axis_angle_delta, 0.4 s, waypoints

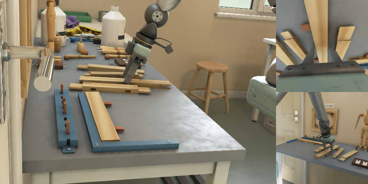R 531 -182 809, 34 -5 -94, 13 99 0, 54. Camera 799 856 1121, -27 -91 -32, -96 26 9

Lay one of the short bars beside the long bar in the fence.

position: 2.1 3.0 3.0; rotation: 0.03 -0.05 -1.00 0.5
